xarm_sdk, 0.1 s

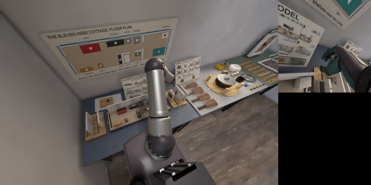R 580 -370 215, 9 -5 -99, 90 -42 10, 22, tips 15 28 125, 23 66 126, 6 66 126, -10 40 66, -21 39 60. Base. Camera 14 125 943, 58 -22 -78, -36 -93 0
arm.set_servo_cartesian([579.6, -370.0, 215.0, 174.0, 0.5, 64.8])
arm.set_gripper_position(199)
arm.move_thumb(15.2, 28.2, 124.7)
arm.move_index(23.2, 65.7, 125.6)
arm.move_middle(6.3, 65.7, 125.6)
arm.move_ring(-9.9, 40.2, 66.3)
arm.move_little(-21.1, 39.1, 59.7)
base.move(0.0, 0.0, 0.0)

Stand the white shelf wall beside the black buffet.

arm.set_servo_cartesian([560.2, -424.5, 218.4, 172.2, 0.0, 40.5])
arm.set_gripper_position(198)
arm.move_thumb(15.0, 27.5, 124.5)
arm.move_index(22.7, 65.7, 125.8)
arm.move_middle(6.2, 65.3, 125.7)
arm.move_little(-20.9, 39.2, 59.7)
base.move(-0.1, 0.0, 0.0)
